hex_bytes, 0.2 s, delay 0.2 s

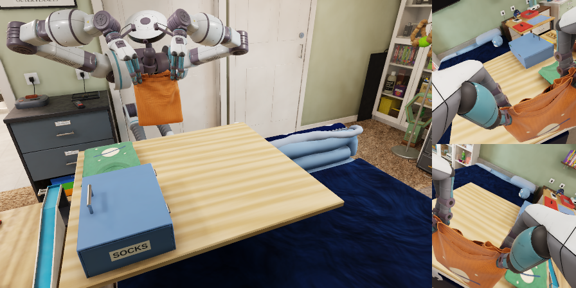R -334 264 1109, 20 98 4, 44 -5 -90, 0, tips 21 45 155, 26 67 155, 6 65 154. L -189 267 1168, -18 98 -10, -33 4 94, 0, tips 20 -43 155, 29 -64 155, 6 -61 154. Base. Camera 1407, -1 46 89, 100 2 0

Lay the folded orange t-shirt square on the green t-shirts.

800800800800800800FFF800800800800800800800800800800800800800800800FFF80080080080080080080080080080B7CA800
